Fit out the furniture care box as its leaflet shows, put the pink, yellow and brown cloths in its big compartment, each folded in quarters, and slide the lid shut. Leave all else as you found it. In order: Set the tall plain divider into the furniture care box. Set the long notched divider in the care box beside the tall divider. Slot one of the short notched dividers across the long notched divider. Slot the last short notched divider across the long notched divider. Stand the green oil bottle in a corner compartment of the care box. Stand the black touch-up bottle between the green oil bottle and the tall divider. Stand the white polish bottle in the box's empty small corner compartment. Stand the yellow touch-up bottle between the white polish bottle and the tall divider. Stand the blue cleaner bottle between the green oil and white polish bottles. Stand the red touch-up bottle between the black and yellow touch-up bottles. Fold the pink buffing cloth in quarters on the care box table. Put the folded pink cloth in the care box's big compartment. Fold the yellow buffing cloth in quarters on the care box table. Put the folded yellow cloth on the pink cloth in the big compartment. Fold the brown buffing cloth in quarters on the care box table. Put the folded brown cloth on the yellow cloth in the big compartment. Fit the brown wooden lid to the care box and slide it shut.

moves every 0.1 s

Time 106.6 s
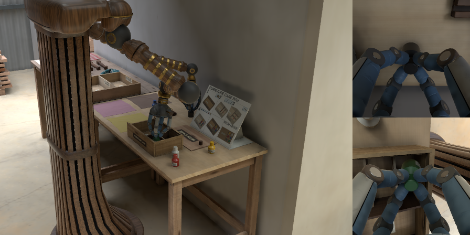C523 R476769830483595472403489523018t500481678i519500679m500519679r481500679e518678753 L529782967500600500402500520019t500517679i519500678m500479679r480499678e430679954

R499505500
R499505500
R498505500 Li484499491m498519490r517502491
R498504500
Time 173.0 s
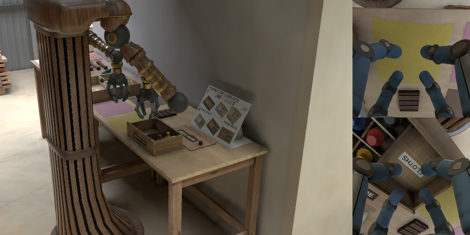C523 R459754866499600502449498586049t500466679i535500679m500535679r466500679e506698771 L408751927500600500402500520050t500535679i535500678m500465679r465500678e334647991

R484498513500518500500e497508524
R485497512500517500500e501503524
R484497512500517500500e500502525
R484497513500518500500e500502525
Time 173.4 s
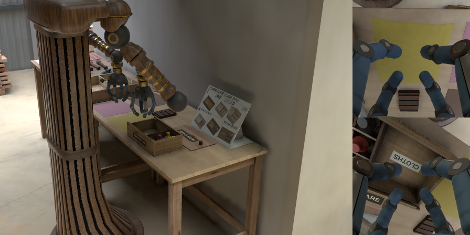C523 R452753872500600502474498597049t500466679i535500679m500535679r466500679e505701781 L408751928500600500402500520050t500535679i535500678m500465679r465500678e334647991

R484498512499518500500e499502526
R485498512499517500500e499501525
R485497513500517500500e498500524
R485497513500518500500e498500524
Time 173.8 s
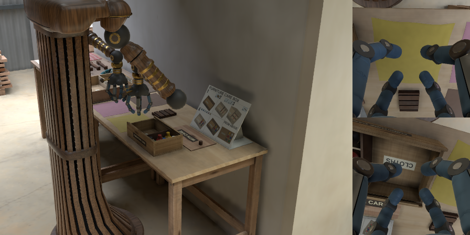C523 R446752878500600500501500600049t500466679i535500679m500535679r466500679e504701792 L408751928500600500402500520050t500535679i535500678m500465679r465500678e334647991

R484498512500518500500e498500524
R485498511500516500500e498500522
R491498506500510500500e499499514
hold
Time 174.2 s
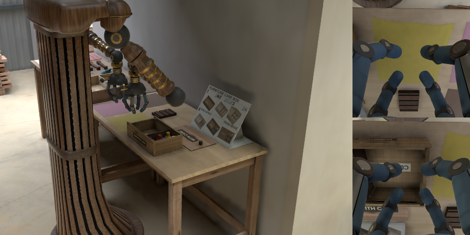C523 R441752882501600499520501598049t500466679i535500679m500535679r466500679e503701801 L408752928500600500402500520050t500535679i535500678m500465679r465500678e334647991

hold
R500499498
hold
hold
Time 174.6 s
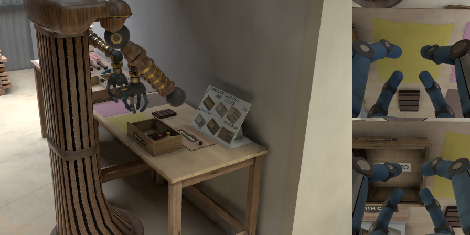C523 R441751882500600499520500598049t500466679i535500679m500535679r466500679e503701801 L408751927500600500402500520050t500535679i535500678m500465679r465500678e334647991

R499500499 B500502500
B500507500
B500514500
B500521500
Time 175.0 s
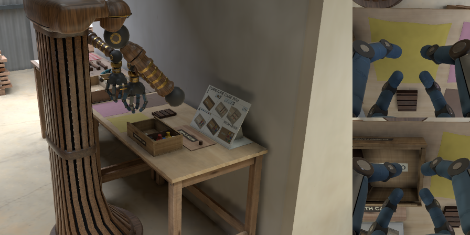C523 R439751885500600500520500598049t500466679i535500679m500535679r466500679e501701804 L406751930500600501402500520050t500535679i535500678m500465679r465500678e332647993

B501528500
B501534500
B500540500
B500545500
